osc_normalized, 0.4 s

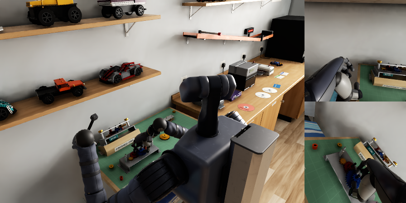R 471 -21 48, 2 0 -100, 88 47 2, 12, tips 18 28 107, 18 65 108, 6 45 63, -10 42 56, -22 41 51. L 560 227 192, 26 -55 -79, -91 -42 0, 22, tips 16 -21 106, 17 -72 108, 6 -43 74, -10 -41 66, -21 -39 59. Base. Camera -296 554 848, 67 -59 -45, -67 -75 -3

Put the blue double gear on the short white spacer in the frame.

[0.000, 0.000, 0.000, 0.000, 0.000, 0.000, 0.62, -0.002, -0.048, 0.007, -0.006, 0.060, 0.014, 0.000, 0.000, 0.000, 0.000, 0.000, 0.000, 0.000, 0.000, 0.000, 0.000, 0.000, 0.000, 0.000, 0.000, 0.000, 0.54, 0.000, 0.000, 0.000, 0.000, 0.000, 0.000, 0.000, 0.000, 0.000, 0.000, 0.000, 0.000, 0.000, 0.000, 0.000, 0.000, 0.000, 0.000]
